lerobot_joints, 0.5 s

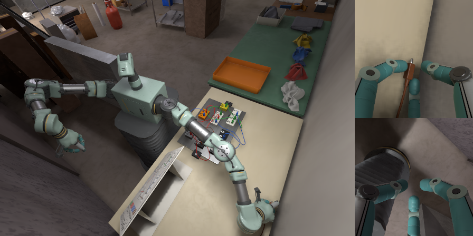R joints 126 30 -104 104 -92 106 -54, 436 -120 228, 0 0 -100, 0 -100 0, 23, tips 0 -19 146, 17 9 147, -17 10 147. L joints 90 75 -118 45 -152 109 80, 232 851 19, -58 49 -65, -50 42 76, 25, tips 0 21 147, 18 -9 146, -18 -10 146. Torso joints 264. Base. Camera 501 573 947, -49 -34 -80, -45 89 -10
{"right_j1.pos": 126.4, "right_j2.pos": 30.1, "right_j3.pos": -104.1, "right_j4.pos": 104.2, "right_j5.pos": -92.5, "right_j6.pos": 106.3, "right_j7.pos": -54.0, "right_grip.pos": 16, "right_thumb_x.pos": 0.0, "right_thumb_y.pos": -19.0, "right_thumb_z.pos": 146.3, "right_index_x.pos": 16.9, "right_index_y.pos": 9.4, "right_index_z.pos": 146.6, "right_middle_x.pos": -16.9, "right_middle_y.pos": 10.0, "right_middle_z.pos": 146.8, "left_j1.pos": 90.5, "left_j2.pos": 75.3, "left_j3.pos": -117.7, "left_j4.pos": 45.3, "left_j5.pos": -151.7, "left_j6.pos": 108.6, "left_j7.pos": 80.2, "left_grip.pos": 18, "left_thumb_x.pos": 0.0, "left_thumb_y.pos": 20.8, "left_thumb_z.pos": 146.8, "left_index_x.pos": 18.3, "left_index_y.pos": -9.3, "left_index_z.pos": 146.5, "left_middle_x.pos": -18.4, "left_middle_y.pos": -9.7, "left_middle_z.pos": 146.0, "t1.pos": 264.1, "forward.pos": 0.0, "left.pos": 0.0, "turn_left.pos": 0.0}

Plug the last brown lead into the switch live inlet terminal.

{"right_j1.pos": 126.4, "right_j2.pos": 29.9, "right_j3.pos": -104.0, "right_j4.pos": 104.0, "right_j5.pos": -92.4, "right_j6.pos": 106.3, "right_j7.pos": -54.0, "right_grip.pos": 16, "right_thumb_x.pos": 0.0, "right_thumb_y.pos": -19.0, "right_thumb_z.pos": 146.3, "right_index_x.pos": 17.0, "right_index_y.pos": 9.4, "right_index_z.pos": 146.5, "right_middle_x.pos": -16.6, "right_middle_y.pos": 9.8, "right_middle_z.pos": 146.7, "left_j1.pos": 89.5, "left_j2.pos": 75.1, "left_j3.pos": -117.4, "left_j4.pos": 44.7, "left_j5.pos": -150.8, "left_j6.pos": 107.7, "left_j7.pos": 80.6, "left_grip.pos": 3, "left_thumb_x.pos": 0.0, "left_thumb_y.pos": 15.8, "left_thumb_z.pos": 146.8, "left_index_x.pos": 5.0, "left_index_y.pos": -2.9, "left_index_z.pos": 142.7, "left_middle_x.pos": -5.1, "left_middle_y.pos": -2.7, "left_middle_z.pos": 142.0, "t1.pos": 264.0, "forward.pos": 0.1, "left.pos": -0.1, "turn_left.pos": 0.0}
